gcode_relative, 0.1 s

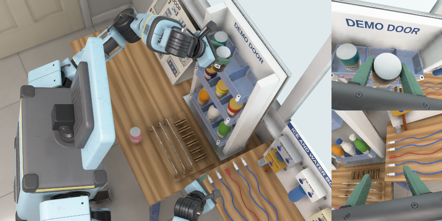R 533 -176 307, 58 47 -66, 47 -86 -21, 65. L 609 173 644, 79 10 -61, 13 -99 0, 51. Base. Camera 253 -499 1712, 11 42 -90, 98 -18 4

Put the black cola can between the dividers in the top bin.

T2 G91 G1 X12.2 Y3.2 Z-1.2 A0.0 B0.0 C0.0 S41.5
